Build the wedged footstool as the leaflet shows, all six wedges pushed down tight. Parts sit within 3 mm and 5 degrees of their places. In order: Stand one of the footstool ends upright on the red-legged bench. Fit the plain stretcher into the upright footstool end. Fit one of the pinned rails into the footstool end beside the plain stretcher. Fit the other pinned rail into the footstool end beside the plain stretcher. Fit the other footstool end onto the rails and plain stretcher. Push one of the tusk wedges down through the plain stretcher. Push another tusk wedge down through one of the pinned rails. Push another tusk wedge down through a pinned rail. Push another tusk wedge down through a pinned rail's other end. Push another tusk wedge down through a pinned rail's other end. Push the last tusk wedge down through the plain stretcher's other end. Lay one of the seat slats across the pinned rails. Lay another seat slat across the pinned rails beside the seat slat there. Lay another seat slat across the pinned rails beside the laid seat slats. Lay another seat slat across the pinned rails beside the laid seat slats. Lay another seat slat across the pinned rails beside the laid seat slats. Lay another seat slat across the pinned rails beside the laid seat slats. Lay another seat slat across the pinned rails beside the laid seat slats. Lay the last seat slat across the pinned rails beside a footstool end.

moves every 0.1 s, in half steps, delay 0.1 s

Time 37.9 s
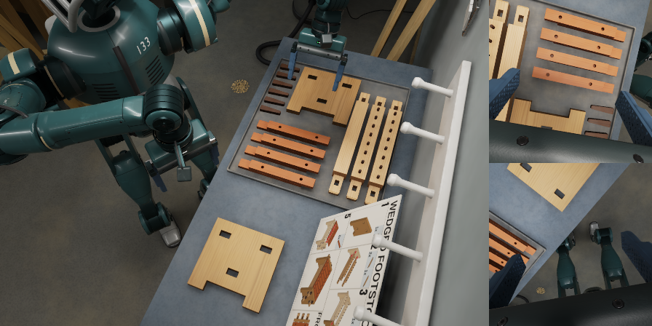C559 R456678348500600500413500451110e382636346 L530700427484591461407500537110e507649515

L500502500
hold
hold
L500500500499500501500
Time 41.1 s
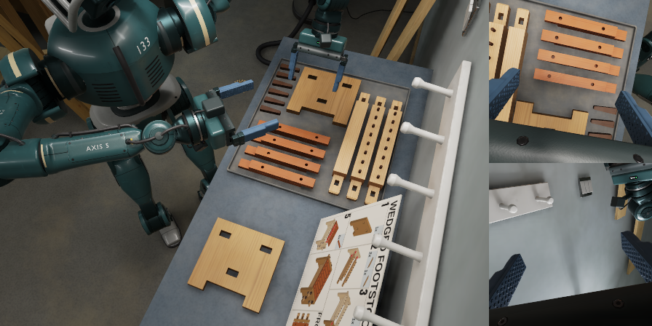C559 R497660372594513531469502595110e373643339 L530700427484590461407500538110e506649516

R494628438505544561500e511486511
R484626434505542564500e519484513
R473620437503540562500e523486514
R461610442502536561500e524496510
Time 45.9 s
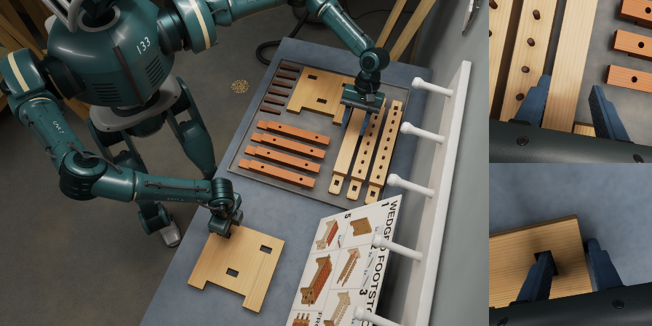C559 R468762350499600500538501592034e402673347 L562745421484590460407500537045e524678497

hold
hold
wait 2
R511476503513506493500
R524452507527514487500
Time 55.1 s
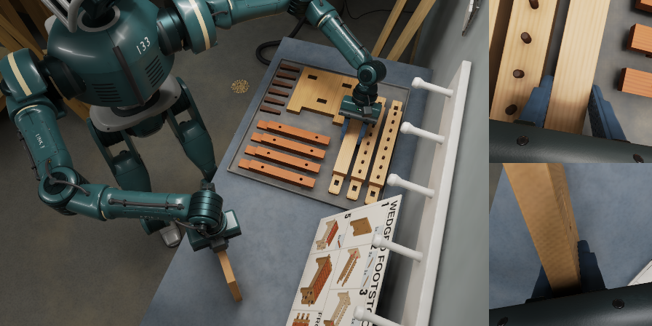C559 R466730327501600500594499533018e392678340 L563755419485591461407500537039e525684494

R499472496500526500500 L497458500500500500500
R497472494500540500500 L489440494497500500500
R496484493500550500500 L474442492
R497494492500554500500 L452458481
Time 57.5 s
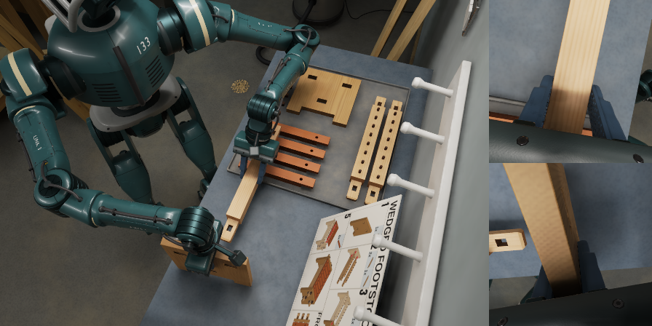C559 R462727316500600500467500406018e390677339 L485742376483590459407499538039e524705465

R499522499500510500500 L476496459
R499516501500502500500 L487496473
hold
hold
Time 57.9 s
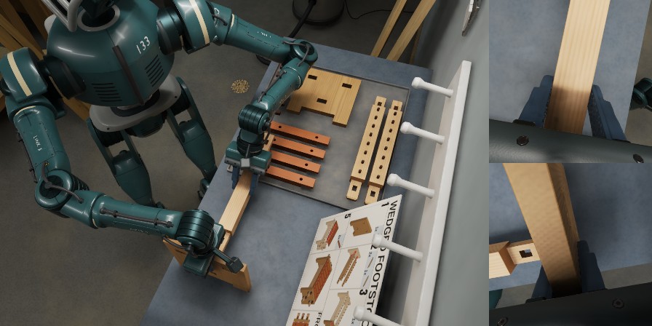C559 R462730317500600500462500407018e390679339 L481742370483590459407499538039e522708458

hold
L497504483499498499500
L494510466
L491508463
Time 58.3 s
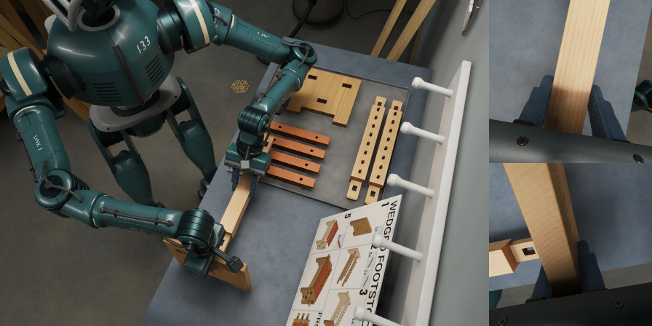C559 R462730317500600500462500407018e390679339 L481743367484589458407500537039e521710455

L493502473
L493498479
L493498482
L494498489
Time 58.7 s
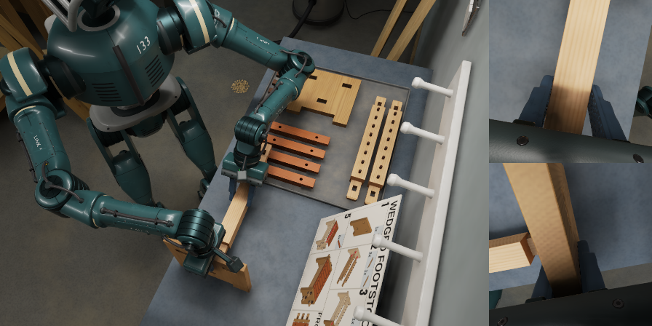C559 R462730316500600500462500407018e390679339 L479744362484590459407500537039e520711450

hold
hold
hold
L491496477
L483496458
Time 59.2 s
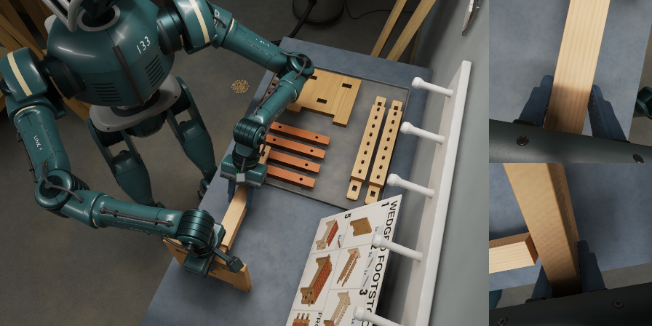C559 R462730316500600500462500407018e390679339 L479744361484590459407500537039e519711447

L480496452
L483498458
L486498466499500501500
L488498475
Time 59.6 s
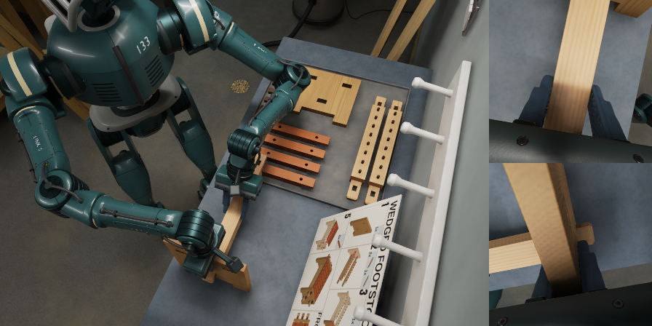C559 R462730316500600500462500407018e390679339 L475744352484590459407500537039e515712438

L494500486496500501500
L499504496494500503500
hold
hold
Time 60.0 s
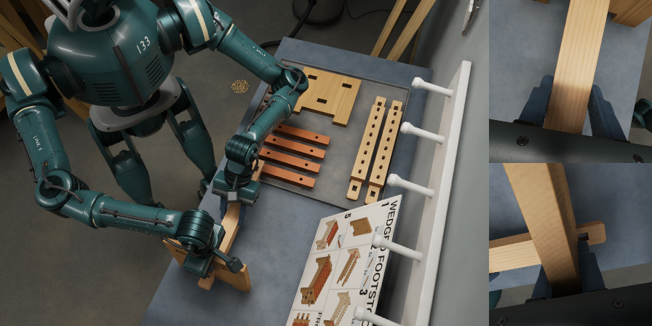C559 R462730316500600500462500407018e390679339 L474744350483589457407500537039e515713438

hold
L500500497497500500510
hold
L500502500500500500500
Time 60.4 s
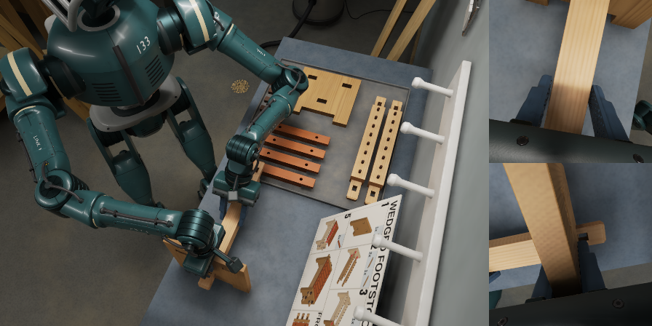C559 R462730316500600499462499407018e390679339 L474744349483588456407500537049e515713438

hold
L501486501
L503456503
L520444514
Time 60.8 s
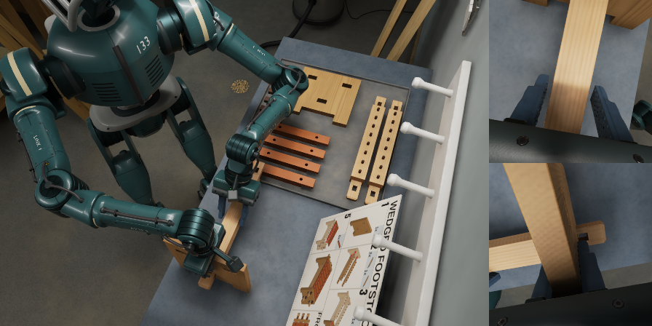C559 R462730316500600499462499407018e390679339 L474740349483588456407500537049e515712437

L546458531501500501500
L571478547503500500500
L588492559
L594502561501500499495
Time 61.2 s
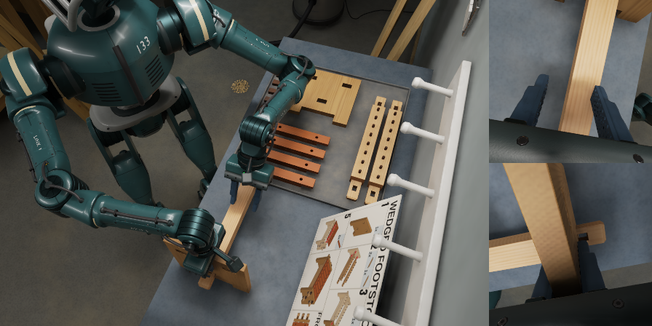C559 R462730316500600499462499407018e390679339 L487734359483589457407500537049e522707448

L597506561
L595504563
L595502563503500500500
L594504561
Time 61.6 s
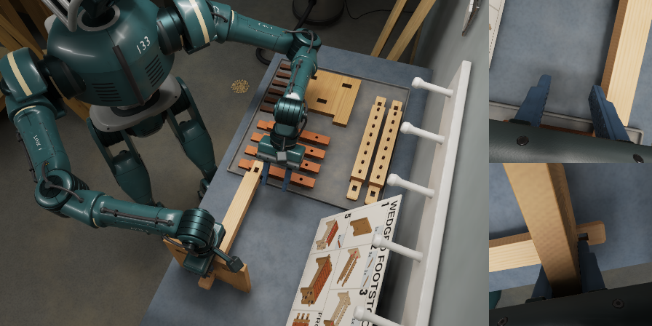C559 R462730316500600499462499407018e390679339 L507734372483589458407500537044e526701467

L595504560
L597504561
L595504563
L595504563503500500500
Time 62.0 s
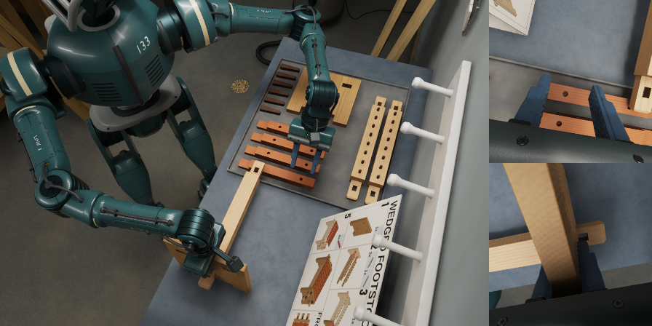C559 R462730316500600499462499407018e390679339 L527735386483589458407500537044e526693482

L595504563
L597504561
L597504561501500499500
L595506560
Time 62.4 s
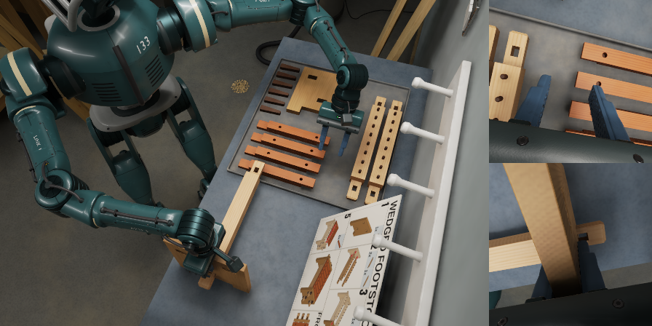C559 R462730316500600499462499407018e390679339 L548735399484590459407500536044e526687489

L592510560
L591516559e501494501
L585528553e504504490
L574540542
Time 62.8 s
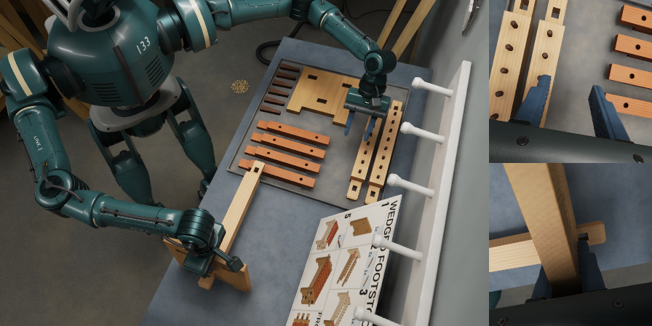C559 R462730316500600499462499407018e390679339 L567738412484590460407500536044e526686490

L560550531
L541542521
L520522508
L504504501
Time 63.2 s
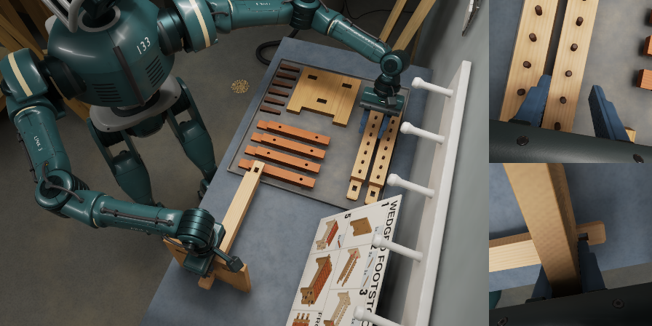C559 R462730316500600499462499407018e390679339 L576746417484590460407500536044e526690486

hold
hold
L501516499
L503530497503500500500
